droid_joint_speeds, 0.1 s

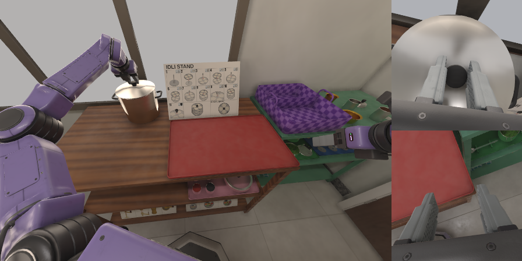R joints 128 79 80 123 63 95 5, 490 -288 979, 56 12 -82, 20 -98 0, 54. L joints 120 58 75 65 54 89 6, 661 523 993, 53 25 -81, 43 -90 0, 29. Torso joints 567. Base. Head 17 45. Camera 128 24 1285, 68 21 -71, 29 -96 0

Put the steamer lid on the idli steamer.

[0.00, 0.01, 0.00, 0.00, 0.00, 0.00, 0.00, 0.43, -0.03, 0.01, 0.00, 0.01, 0.01, -0.04, 0.02, 0.80, 0.000, 0.000, 0.000, 0.00, 0.00, 0.00]
